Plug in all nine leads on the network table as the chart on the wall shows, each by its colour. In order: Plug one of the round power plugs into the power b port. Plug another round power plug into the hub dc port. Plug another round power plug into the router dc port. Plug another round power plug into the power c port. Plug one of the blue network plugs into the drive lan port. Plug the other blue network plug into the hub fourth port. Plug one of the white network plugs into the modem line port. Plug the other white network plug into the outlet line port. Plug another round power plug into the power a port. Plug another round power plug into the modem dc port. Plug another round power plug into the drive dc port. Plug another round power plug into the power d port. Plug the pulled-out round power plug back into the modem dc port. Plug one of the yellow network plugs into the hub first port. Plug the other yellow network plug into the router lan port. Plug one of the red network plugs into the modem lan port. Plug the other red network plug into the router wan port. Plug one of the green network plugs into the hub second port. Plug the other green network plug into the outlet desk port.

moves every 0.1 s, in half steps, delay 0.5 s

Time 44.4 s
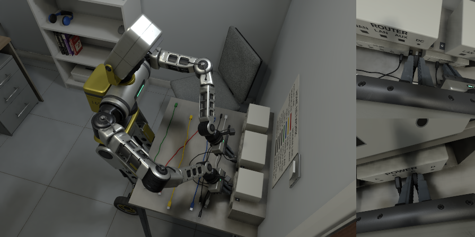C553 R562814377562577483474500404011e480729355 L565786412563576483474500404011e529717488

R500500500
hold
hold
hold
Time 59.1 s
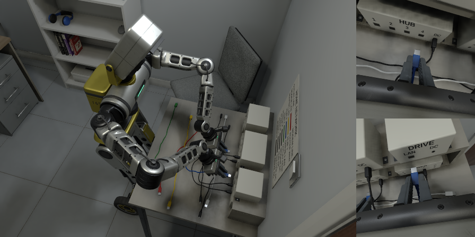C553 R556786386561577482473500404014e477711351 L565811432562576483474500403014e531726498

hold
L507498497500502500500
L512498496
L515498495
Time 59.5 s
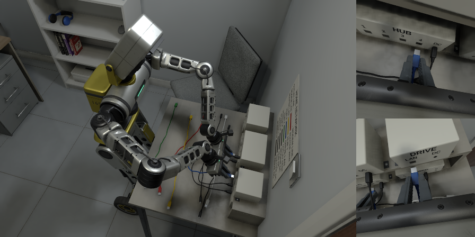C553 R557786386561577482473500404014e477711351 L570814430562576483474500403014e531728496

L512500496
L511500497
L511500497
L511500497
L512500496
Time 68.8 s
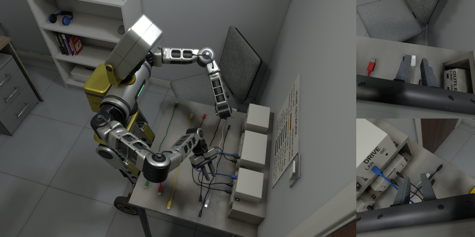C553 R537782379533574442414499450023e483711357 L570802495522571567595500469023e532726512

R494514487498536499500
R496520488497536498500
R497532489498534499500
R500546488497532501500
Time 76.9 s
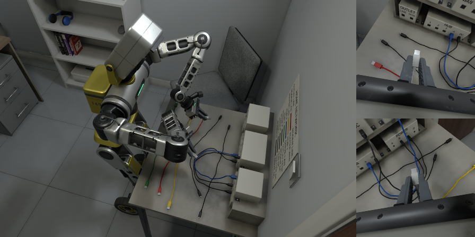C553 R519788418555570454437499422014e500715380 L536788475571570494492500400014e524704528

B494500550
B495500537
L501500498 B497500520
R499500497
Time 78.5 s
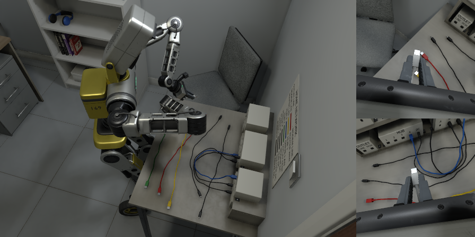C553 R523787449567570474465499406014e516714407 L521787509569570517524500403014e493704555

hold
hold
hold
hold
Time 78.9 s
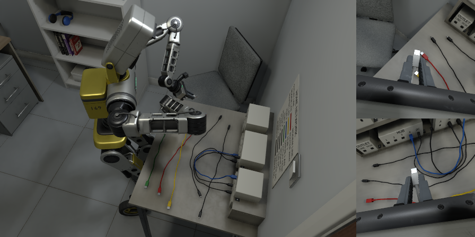C553 R523787449567570474465499406014e516714407 L521788509569570517524500403014e493704555

hold
R512496503500498500500 L514502499500506500500e493510515
R529492506500496500500 L531504495500512500500e488520528
R549488508500494500500 L551508493500518500500e482524541
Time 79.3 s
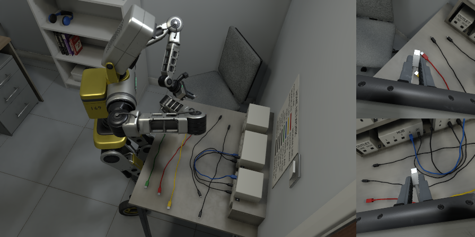C553 R523787449567570474465499406014e516714407 L521787509569570517524500403014e493704555

R564484510501492498500 L566510491500526500500e477532547
R580482515503490499500 L581510490500532500500e473536549
R591482520503490499500 L592512487498536499500e475540541
R594486526500492500500 L598516484498538499500e488536521
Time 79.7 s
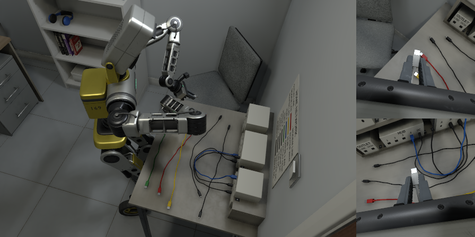C553 R526787449567570475466499406014e516713406 L524788508570570514519500402014e491706558

R589492530 L598522480500536500500e503536499
R576498525 L593534470500528500500e524534472
R565504516 L588546459498520499500
R557504506 L578554449
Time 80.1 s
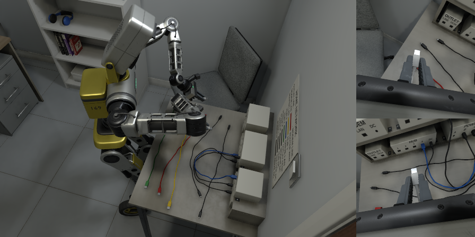C553 R543783452569570480472500404014e515709402 L541790506571570498497500400014e486714567

R552504499 L567558447500504500500
R542506497 L557550452
R528506496 L552540461
R514502497 L548534471
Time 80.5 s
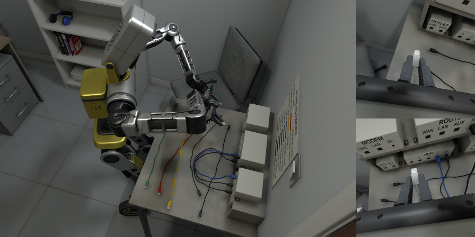C553 R560782457569570481474499403014e515710405 L562798500569570483476500403014e491721561

L545530476
L538522483
L529514487
L514506492
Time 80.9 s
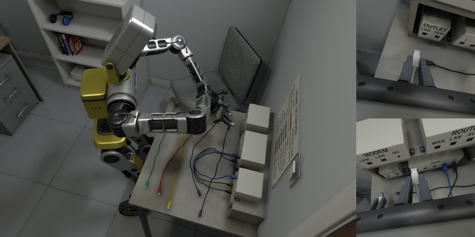C553 R569784457569570481474500403014e516711406 L575808491569570482474500403014e498730546

L504502498
hold
L500500500
hold
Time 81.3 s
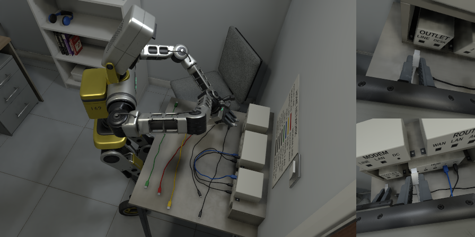C553 R570784457569570481474500403014e516712405 L584814487569570482474500403014e500734535

hold
hold
L499498497
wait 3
L500502496
L498502492
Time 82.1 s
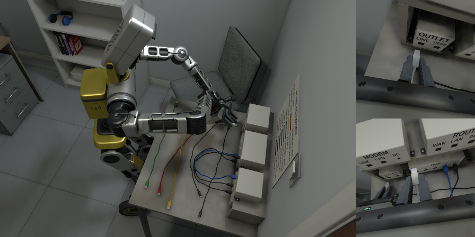C553 R570784457569570481474500403014e516712405 L584814486569570482474500403014e500734534

hold
hold
hold
L507500500
L514498497
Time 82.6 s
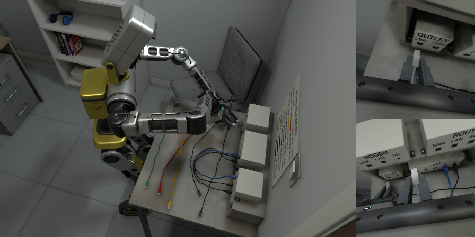C553 R570784457569570481474500403014e516712405 L584814485569570482474500403014e500735533

L515498495e501510487
L514498497e498512492
R502500501 L511500497
L512500496
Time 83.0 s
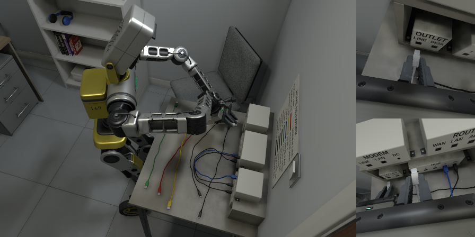C553 R570784457569570481474500403014e516712405 L585814485569570482474500403014e500735533

L511500497
L511500497498500499500
L511500497
L514498497499500497500
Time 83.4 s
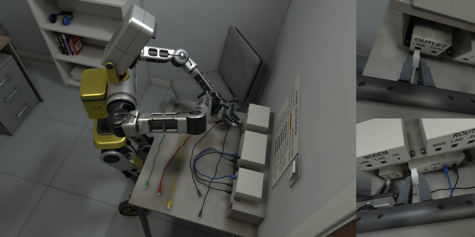C553 R570783457569570481474500403014e516711405 L588814484569570482474500403014e500736530

R500500500 L516498496
L516498496
L519498495e498518485
L521500496
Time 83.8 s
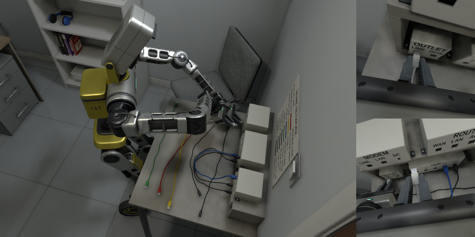C553 R570783457569570481474500403014e516711406 L590814484569570481474500403014e501737527

hold
hold
hold
L511500497
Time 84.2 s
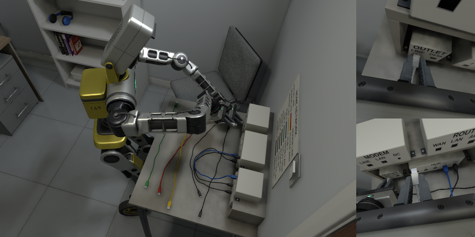C553 R570783457569570481474500403014e516711406 L591814483569570481474500403014e500739525

L507500500499498497500
L502500501500498500500
L496500502
hold
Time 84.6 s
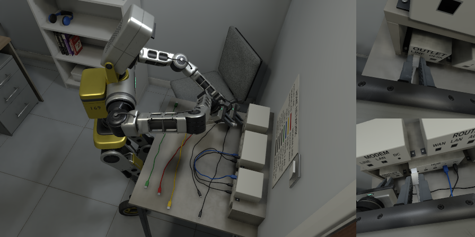C553 R570783457569570481474500403014e516711406 L591814483569570481474500404014e500739525

hold
hold
L500498500500500500500
hold
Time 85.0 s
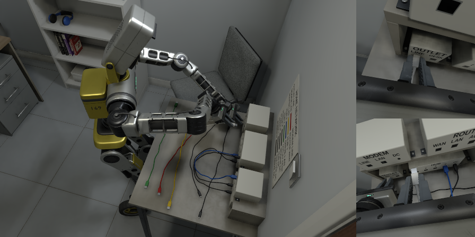C553 R570784457569570481474500403014e516711405 L591814483569570482474500403014e501739526

hold
hold
L500500500
hold
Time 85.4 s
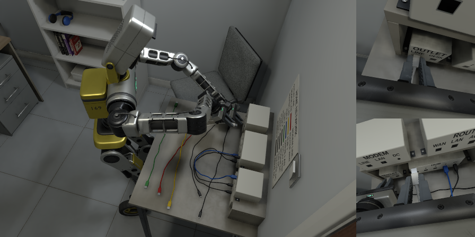C553 R570783457569570481474500403014e516711406 L591814483569570481474500403014e500739526

hold
hold
L500500500500500500510
L500500500500500500509
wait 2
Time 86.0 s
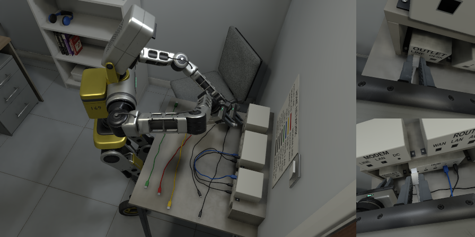C553 R570783457569570481474500403014e516711406 L591814483569570482474500403014e500739526

L497498501
L485492505
L472484509
L460472513499498502500
L452458518499494502500
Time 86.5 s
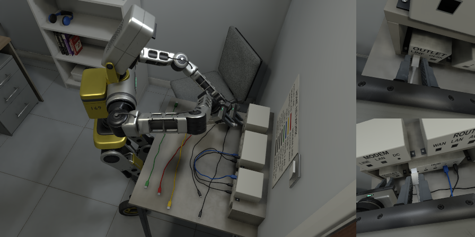C553 R570783457569570481474500403014e516711406 L591814483569570482474500403023e500739526

L448440525500488500500
L445428530500482500500
L443426533502480501500
R501500503 L440432541501478503500
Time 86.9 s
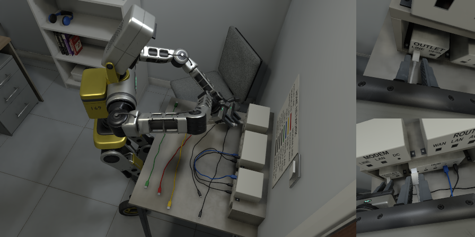C553 R570783457569570481474500403014e516711406 L586810485569570482475500403023e500735534

R504502516 L436444552501478503500
R510502534 L431458561500480504500
R516502554 L429472567499482506500
R520504571 L429482572500482507500
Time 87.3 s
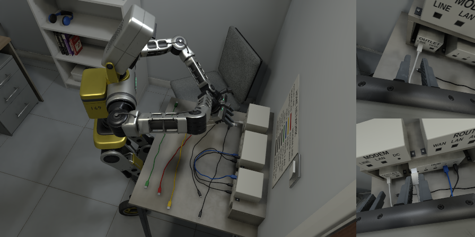C553 R570783457569570481474500403014e516711406 L574795491571570490486500401023e497725549

R524506584 L428486573500482507500
R528506589501498498500 L428488573500484507500e450478556
R530506574 L428488573500484507500e444482555
R533506550 L432488571500484507500e442488549
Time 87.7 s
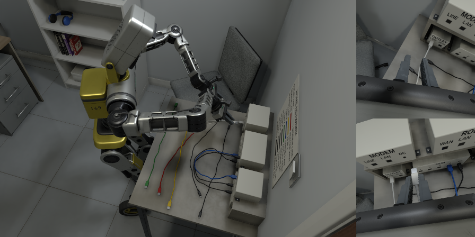C553 R572784464569570481474500403014e516713412 L559785503570571500501499400023e490717562

R533506522 L440492562501486505500e446492542
R529502506 L451490550501488505500e452496534
R517502499 L464496537500490504500e461502526
L477496523501494503500
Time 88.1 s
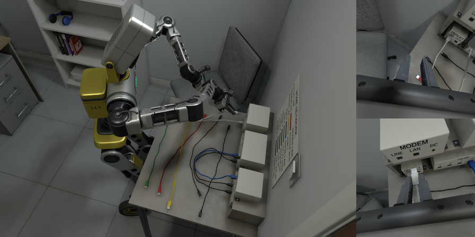C553 R578785482569570481474500403014e513720430 L543781519567574508514499401023e478713575

L489498510
hold
hold
hold
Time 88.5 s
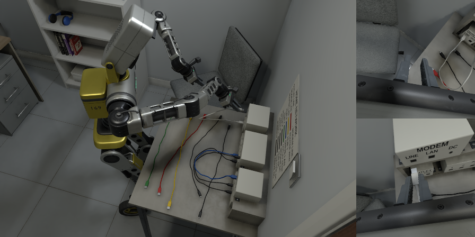C553 R584786485569570482475500403014e511724436 L532780530563576514523499403023e468713583

hold
hold
L501500503
hold
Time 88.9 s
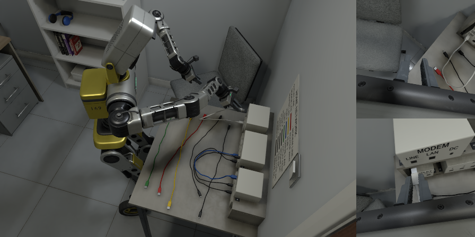C553 R584786484570570482475500403014e511724436 L531779531562577515524500403023e466713584

hold
R501500498
R507500497
R513502494
R515502495
R514500497
R511500497
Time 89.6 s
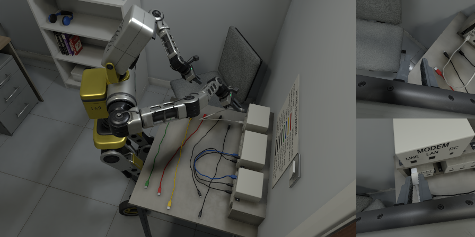C553 R584786484570570482475500403014e511724436 L531779532562577515524500403023e466713584

R511500497
R511500497
R513500498
R514498497
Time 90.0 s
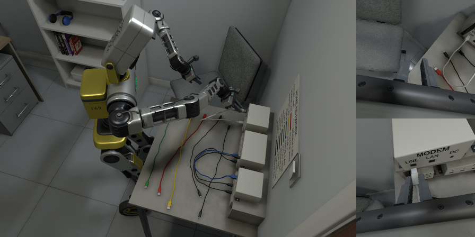C553 R587786483570570482475500403014e511725436 L531779532562577515524500403023e466713584

R516498496499500497500
R519500495
R520498494
R525498494500500496500
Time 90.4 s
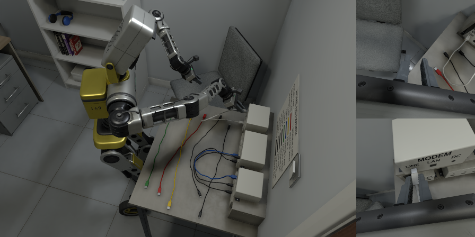C553 R589786483569570482475500403014e511726437 L531779532563577515524500403023e466713584

R527498493
hold
hold
R523498493
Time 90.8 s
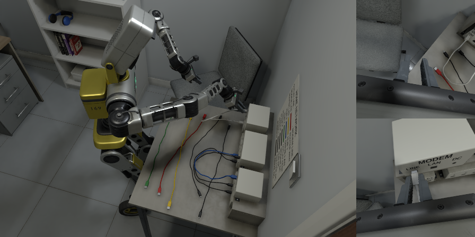C553 R590786482569570481474500403014e510727438 L531779532563576515524500403023e466713584

hold
R520498494
R514500497500498496500
R508500498
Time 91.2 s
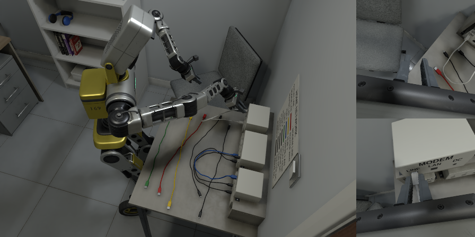C553 R591786482568570481473500404014e509727440 L531779532563576515524500403023e466713584

R500500500501498498500
R495500501
hold
hold
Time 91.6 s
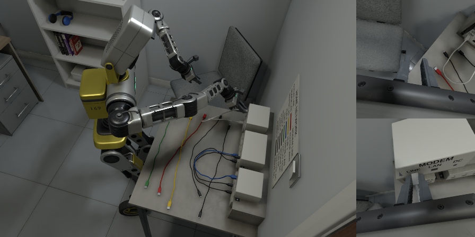C553 R591786482569570481473500404014e510727439 L531779532563577515524500403023e466713584

hold
R500500500
hold
hold
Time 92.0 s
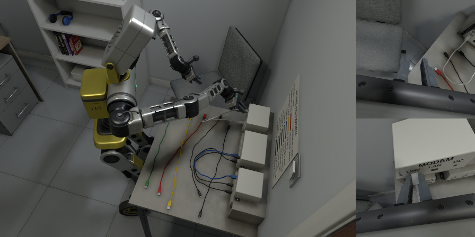C553 R591786482570569482474501403014e511726438 L531779532562577515524500403023e466713584

hold
R498500499500500500510
R498500499500500500509
hold
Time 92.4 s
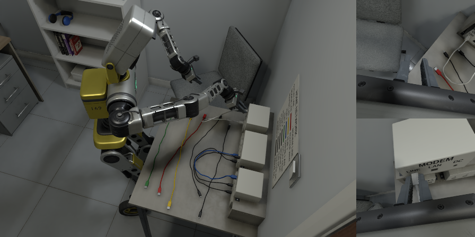C553 R591786482570569482474501403014e510726438 L531779532562577515524500403023e466713584

R500498500
hold
R488496504
R474490508
R459484506
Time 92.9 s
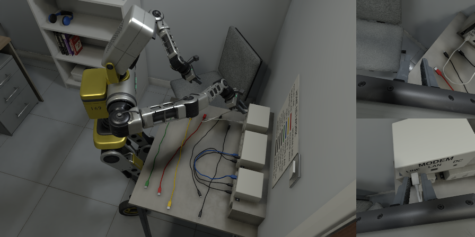C553 R591786482570570482474501403023e510726437 L531779532562577515524500403023e466713584

R445478502499500502500
R429476490499498502500
R418478477500496500500
R414478469500494500500
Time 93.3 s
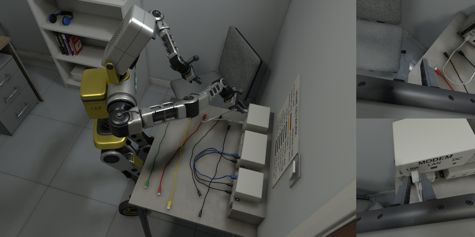C553 R588785483570569482474501403023e511724436 L531779532562577515524500403023e466713584

R413478466499494502500
R413478466499494502500
R415478467500494500500
R424480471500496500500
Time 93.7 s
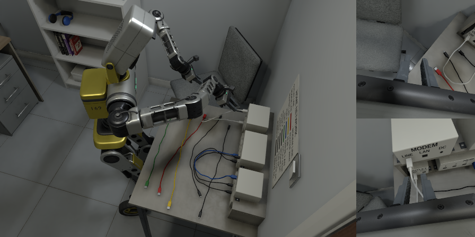C553 R573780481570570483476500403023e514715427 L531779532562577515524500403023e466713584

R436484475499498502500
R453490481499498502500
R469492489
R485496493
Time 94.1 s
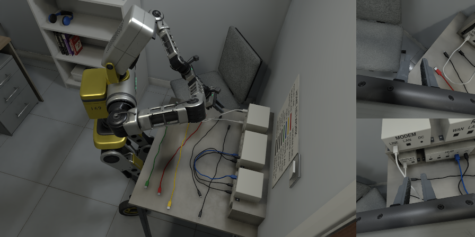C553 R554775474571569487482500402023e515707416 L531779532562577515524500403023e466713584

R494500499500500500500
hold
hold
hold
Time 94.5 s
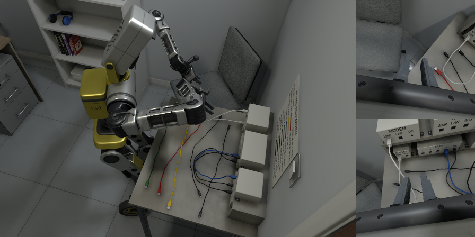C553 R543772470571570488484500401023e514703412 L531779532562577515524500403023e466713584

B501500493
B503500479
R501500498 L501500498 B505500463
R502500497 L502500497 B506500449
B507499439
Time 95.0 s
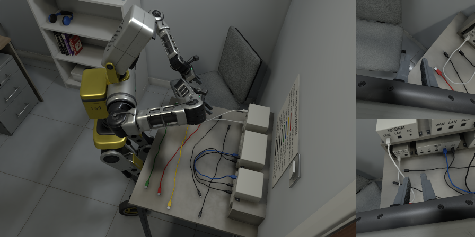C553 R543772469571570488484500401023e514703412 L531779532562577515524500403023e466713584

B507499433
R501500498 L501500498 B507500433
B507500437
B507500446
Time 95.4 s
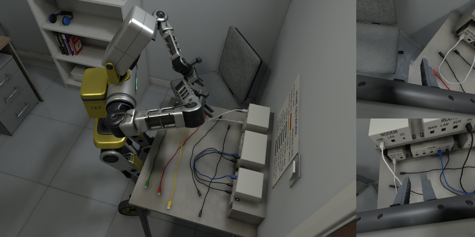C553 R544772460570570483476500403023e510703403 L538779523563577510516500401023e480713579

L499500502 B505500459
R499500502 B503500474
hold
R500500504 L500500504
